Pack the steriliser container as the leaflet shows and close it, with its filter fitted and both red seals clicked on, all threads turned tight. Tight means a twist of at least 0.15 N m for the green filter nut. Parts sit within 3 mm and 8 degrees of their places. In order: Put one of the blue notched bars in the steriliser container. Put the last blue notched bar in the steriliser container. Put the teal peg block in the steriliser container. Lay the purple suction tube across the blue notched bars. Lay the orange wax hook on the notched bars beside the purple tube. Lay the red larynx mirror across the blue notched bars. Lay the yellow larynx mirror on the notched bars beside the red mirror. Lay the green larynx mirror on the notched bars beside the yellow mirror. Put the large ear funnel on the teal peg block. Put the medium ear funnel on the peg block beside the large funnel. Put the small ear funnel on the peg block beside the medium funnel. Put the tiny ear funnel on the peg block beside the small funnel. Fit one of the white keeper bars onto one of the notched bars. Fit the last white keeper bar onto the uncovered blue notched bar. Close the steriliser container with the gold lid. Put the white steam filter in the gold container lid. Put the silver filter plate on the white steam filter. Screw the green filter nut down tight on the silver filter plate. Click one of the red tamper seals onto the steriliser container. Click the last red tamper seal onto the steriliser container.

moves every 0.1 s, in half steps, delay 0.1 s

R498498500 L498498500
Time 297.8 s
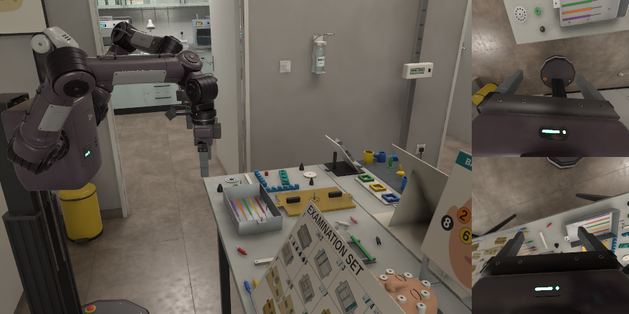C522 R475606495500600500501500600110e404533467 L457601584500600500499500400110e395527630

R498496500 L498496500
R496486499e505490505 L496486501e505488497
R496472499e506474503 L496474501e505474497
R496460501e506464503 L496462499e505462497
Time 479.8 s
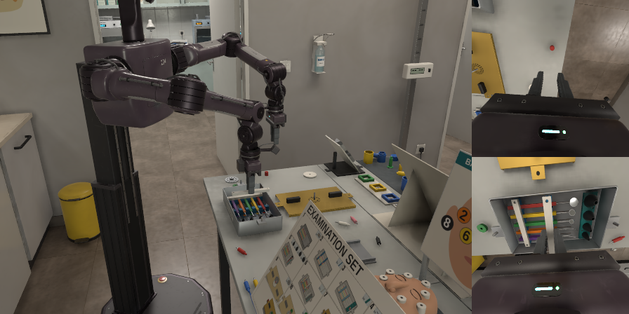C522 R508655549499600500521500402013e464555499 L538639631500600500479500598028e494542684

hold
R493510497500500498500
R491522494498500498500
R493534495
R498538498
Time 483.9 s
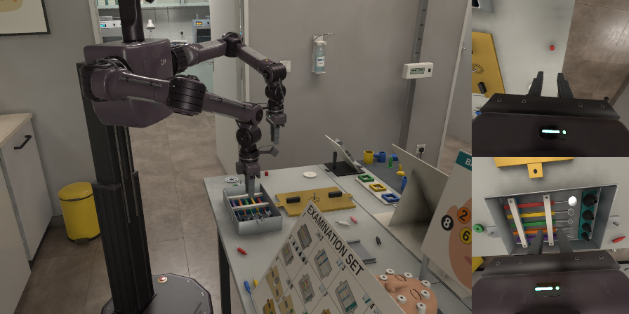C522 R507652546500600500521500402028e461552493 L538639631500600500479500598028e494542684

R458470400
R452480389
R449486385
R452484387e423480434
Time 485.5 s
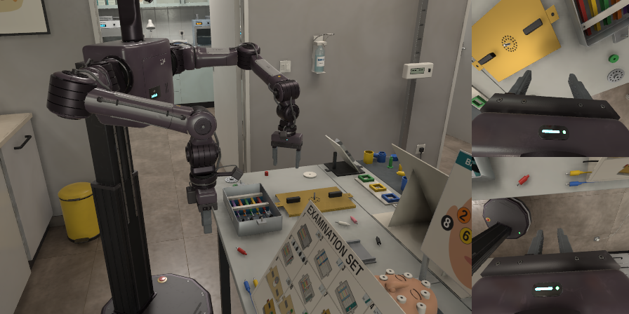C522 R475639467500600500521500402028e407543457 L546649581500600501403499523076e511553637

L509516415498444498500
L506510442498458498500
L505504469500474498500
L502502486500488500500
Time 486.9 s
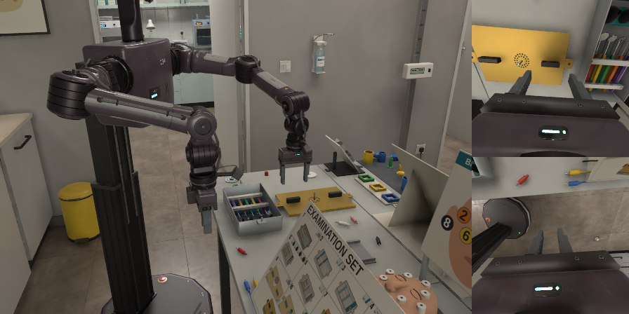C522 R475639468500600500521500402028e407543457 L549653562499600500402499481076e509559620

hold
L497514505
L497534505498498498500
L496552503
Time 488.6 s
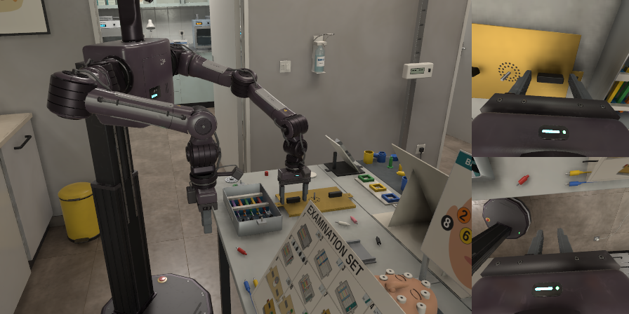C522 R475639468500600500521500402028e407543457 L549673562500600500402500480076e505570613

hold
L497498505498500500460
L497498505498500500490
L497498505500500500490
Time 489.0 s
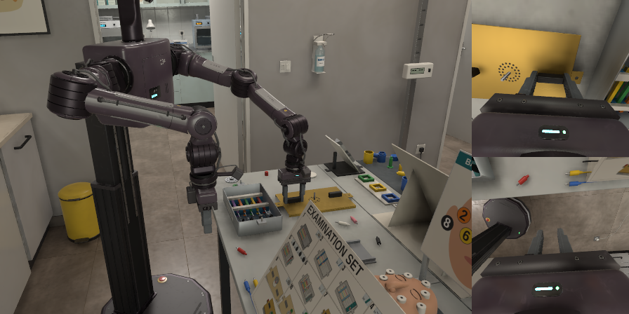C522 R475639468500600500521500402028e407543457 L549673562500600500402500480052e505570614

L497498505500500500490
hold
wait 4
L497466505
L496434503
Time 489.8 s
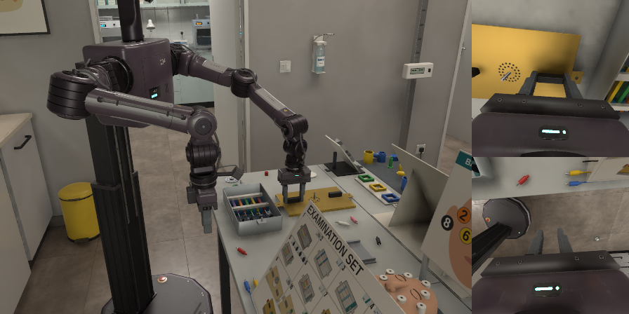C522 R475639468500600500521500402028e407543457 L548671562499600500402499480052e506569615

L496408499e518446523
L484402493500506498500
L468422477500536498500
L446456459500570498500
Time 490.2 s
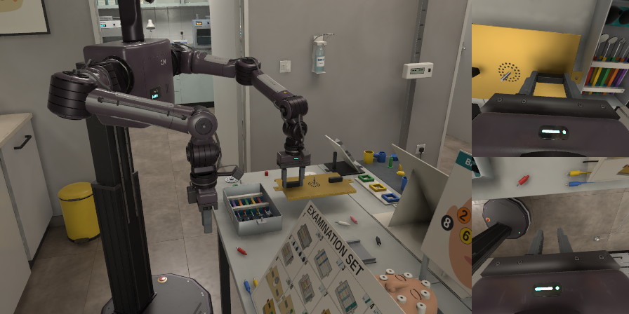C522 R475638468500600500521500402028e407543457 L545653560499600499400499491052e509558620

L432480447500584498500
L428490439500588498500
L426492440499588496500e487480449
Re510500500 L425492440499586496500e483478448
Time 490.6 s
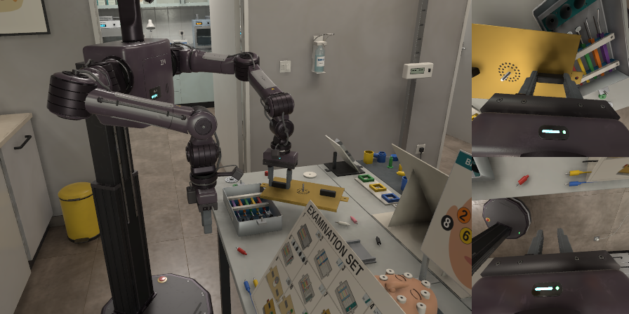C522 R475639468499600500521500402028e407543457 L530650546499600500417499556052e507554612

L425492442497586496500e480480447
L427492442497584496500
L441494453497570496500
L458498467498550498500
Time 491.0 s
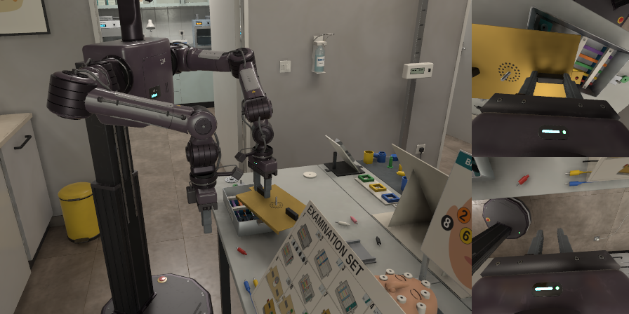C522 R475639468500600500521500402028e407543457 L514650534500600500465500594052e503550601

L476500482498528498500
L491502494496512499500
L496500501
hold
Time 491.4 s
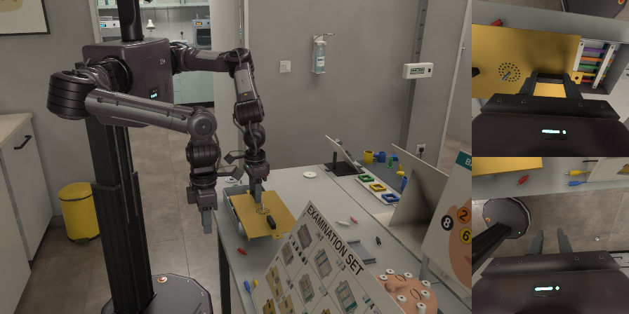C522 R475639468499600500521500402028e407543457 L511651531500600500479500598052e501550599

hold
hold
hold
hold
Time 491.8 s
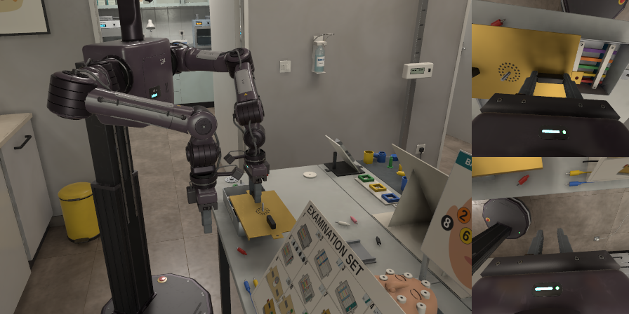C522 R475639468500600500521500402028e407543457 L511651531500600500478500598052e501550599

L500496500496502501500
hold
hold
hold
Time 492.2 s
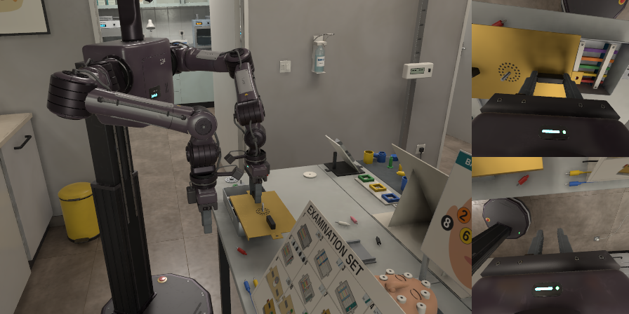C522 R475639468500600500521500402028e407543457 L512651531499600499479501598052e501550599

L493496528
L487496555
L483498578498498500500
L480498593
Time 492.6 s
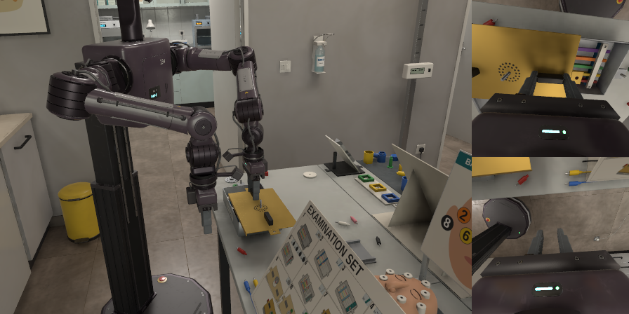C522 R475639468500600500521500402028e407543457 L509651541500600499479501598052e506549609

Re504500501 L477498600e523488575
L477498598
L476500594500500502500
L478504585
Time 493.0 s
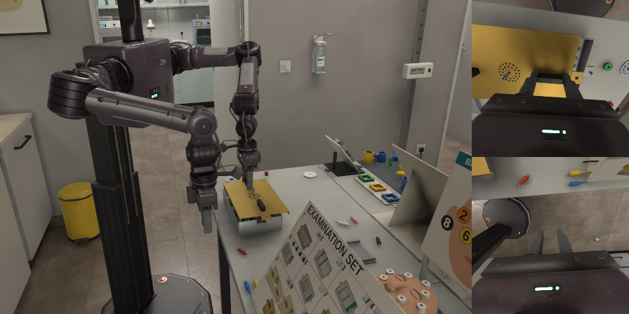C522 R475639468500600500521500402028e407543457 L505651562499600499478500598052e511546627

L487512553
L495516519
L500514502
L500506498
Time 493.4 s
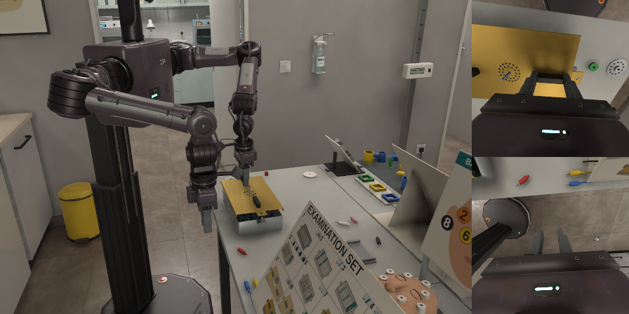C522 R475639468500600500521500402028e407543457 L503655569498600500478499598052e511548632

hold
hold
L498496502
hold
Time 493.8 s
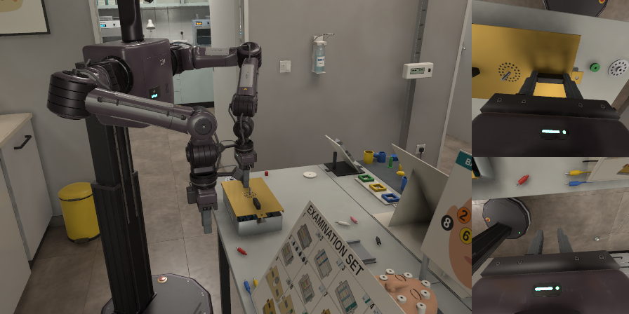C522 R475639468500600500521500402028e407543457 L503655568499600500478499598052e511548632

hold
L500498500
L500500500496498499500
L500504502
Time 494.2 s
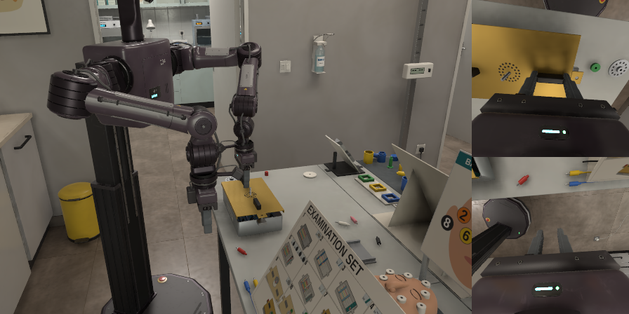C522 R475639468500600500521500402028e407543457 L504656568499600500478500597052e511549632

L499506504
L499506504
L498508502
L498510502500500500500
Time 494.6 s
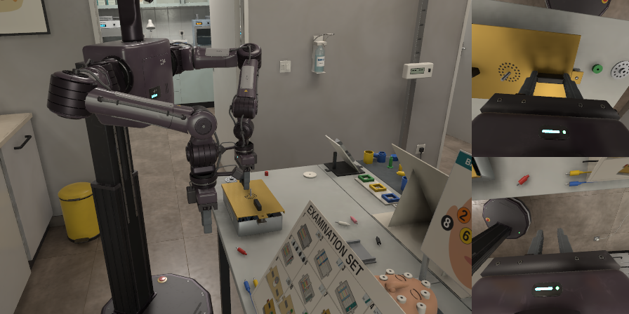C522 R475639468500600500521500402028e407543457 L504658568499600498477502597052e511550633

L499510504
L498494502500500500500
hold
L498494500502500500500
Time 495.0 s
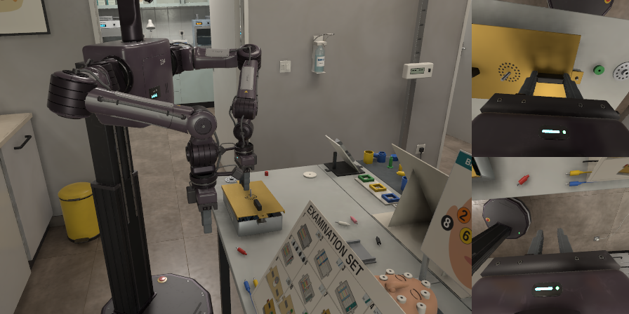C522 R475639468500600500521500402028e407543457 L504658568499600498477502597052e511550633

L498496502
hold
hold
L499498504502502502500
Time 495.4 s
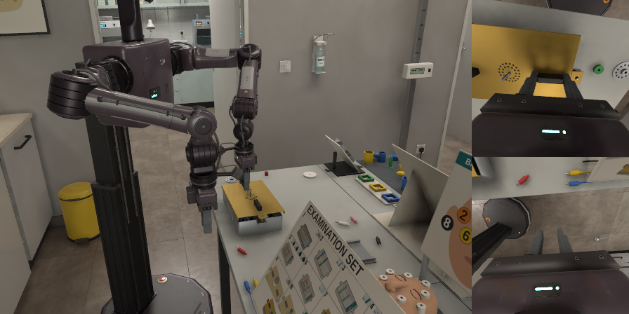C522 R475639468500600500521500402028e407543457 L504658568499600498477502597052e511550633

L499500506504502501500
L499502506506502501500
L499506506
L499512506
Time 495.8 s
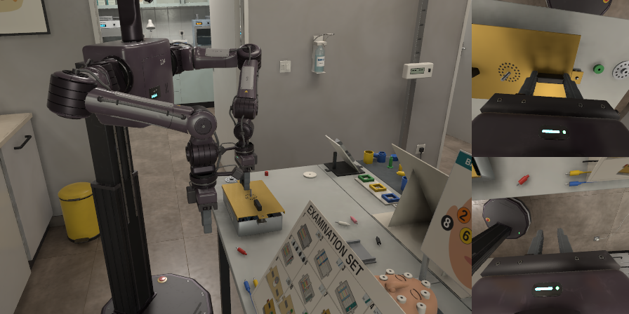C522 R475639468500600500521500402028e407543457 L504658568499600498478502597052e511550633

L499514506
L499514506
L499512506
L498496502496500499500
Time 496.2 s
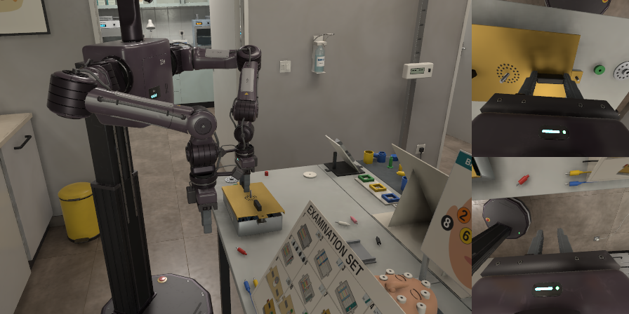C522 R475639468500600500521500402028e407543457 L504660568499600499478501598052e511551632

hold
hold
hold
hold
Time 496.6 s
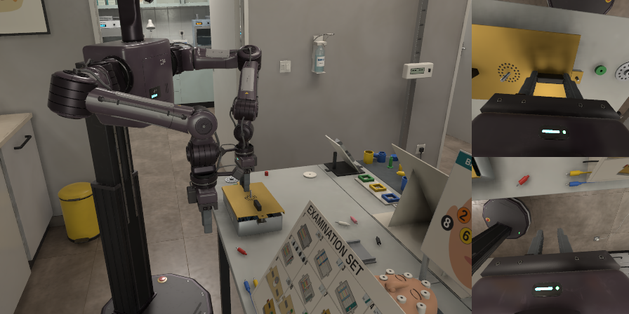C522 R475639468500600500521500402028e407543457 L504660568499600496478504598052e512551634

hold
hold
L500500502
L500502502
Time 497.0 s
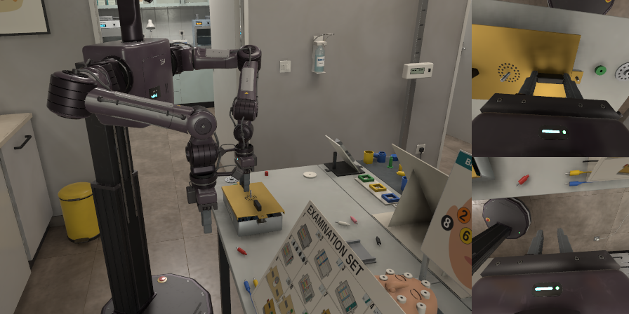C522 R475639468500600500521500402028e407543457 L504660568499600497479503598052e511552633

hold
L498500502
hold
L498500502
L498502502
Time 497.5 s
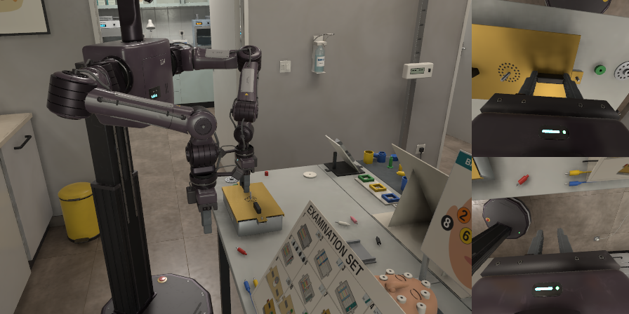C522 R475639468500600500521500402028e407543457 L504660568499600499479501598052e511552632

hold
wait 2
L500502502
hold
L498502502
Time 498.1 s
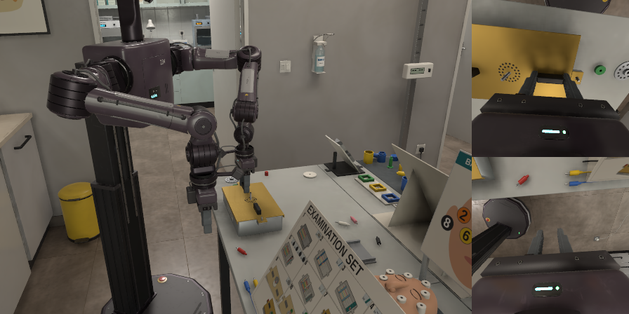C522 R475639468500600500521500402028e407543457 L504661568499600499479500598052e511552631

L496502503
L496502503496502501500
L496500501496504501500
hold
L498502502498504500500
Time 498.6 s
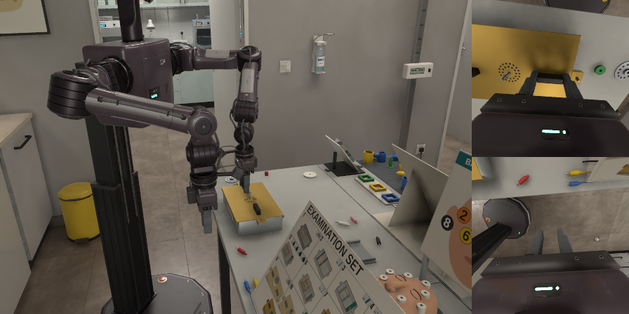C522 R475639468500600500521500402028e407543457 L504661568499600499479500598052e511552631

L498502502502502500500
L499502504506500501500
L497502505
hold
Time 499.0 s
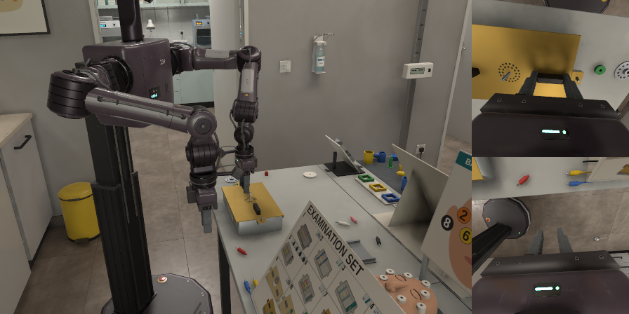C522 R475639468500600500521500402028e407543457 L504661568498600500479500598052e511552631

hold
L497502507
L497502509
L499502508
L502502510
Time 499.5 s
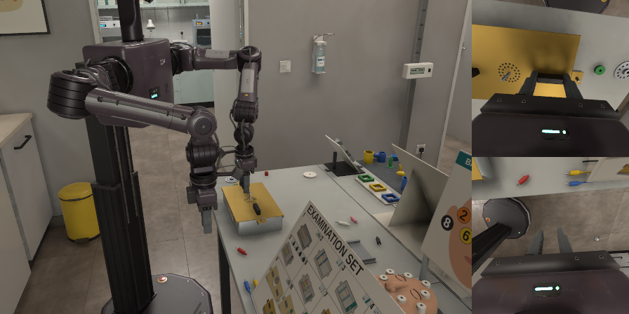C522 R475639468500600500521500402028e407543457 L503661568498600500479500598052e511552631

hold
L503502508
L505502507
hold
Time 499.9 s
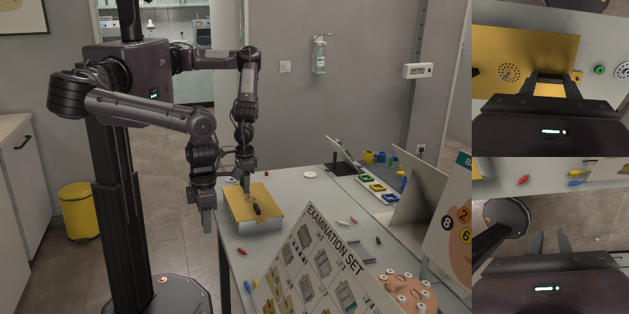C522 R475639468500600500521500402028e407543457 L504661568498600500479500598052e511552631

hold
L507502505506500499500
L507504503
hold
L503502504
